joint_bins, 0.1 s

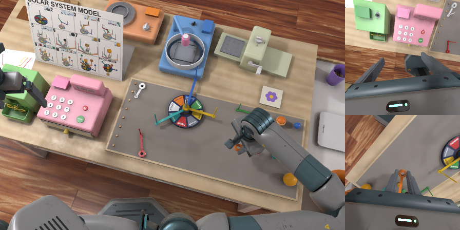R joints 101 92 -102 132 -91 90 -72, 370 -480 120, 0 0 -100, 93 36 0, 28. L joints 107 50 -82 118 -70 103 -109, 493 246 304, 0 0 -100, 0 -100 0, 128. Torso joints 630. Base. Camera 83 -232 1177, 37 -1 -93, -4 -100 -1

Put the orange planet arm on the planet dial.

138 112 123 122 135 129 106 0 128 128 128 128 128 128 128 255 127 128 128 128
